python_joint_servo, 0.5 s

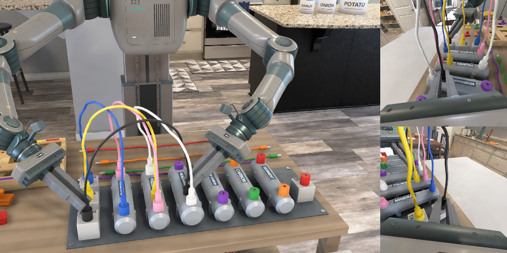R joints 72 40 -90 55 -38 39 -75, 845 -260 102, 48 68 -56, 82 -57 1, 13. L joints 72 26 -90 63 -54 34 -60, 804 18 103, 30 -77 -56, -93 -36 0, 13. Torso joints 800. Base. Camera 1650 -176 692, -88 19 -44, 21 98 2
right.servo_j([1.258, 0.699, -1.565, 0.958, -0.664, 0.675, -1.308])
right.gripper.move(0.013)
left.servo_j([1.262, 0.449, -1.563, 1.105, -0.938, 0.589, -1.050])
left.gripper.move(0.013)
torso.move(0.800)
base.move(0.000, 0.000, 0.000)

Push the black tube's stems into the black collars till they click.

right.servo_j([1.281, 0.698, -1.590, 0.967, -0.685, 0.683, -1.269])
right.gripper.move(0.000)
left.servo_j([1.282, 0.447, -1.582, 1.109, -0.950, 0.601, -1.017])
left.gripper.move(0.000)
torso.move(0.798)
